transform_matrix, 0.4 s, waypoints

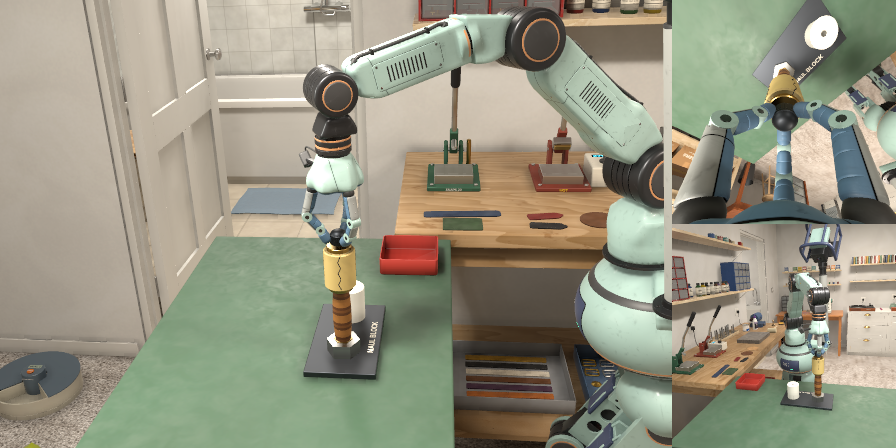R 468 354 242, 0 -1 -100, -91 -42 0, 23, tips 0 -19 146, 18 10 146, -16 10 146. Base. Camera 51 1406 765, 34 -85 -41, -94 -35 -5
matrix: 0.422 -0.907 0.001 0.468 -0.907 -0.422 -0.009 0.354 0.009 0.003 -1.000 0.242; gripper: 0.023; thumb: 0.000 -0.019 0.146; index: 0.018 0.010 0.146; middle: -0.016 0.010 0.146
base: 0.000 0.000 0.000

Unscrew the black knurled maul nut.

matrix: 0.396 -0.918 0.002 0.468 -0.918 -0.396 -0.009 0.355 0.009 0.002 -1.000 0.242; gripper: 0.010; thumb: 0.000 -0.018 0.146; index: 0.017 0.010 0.146; middle: -0.016 0.009 0.146
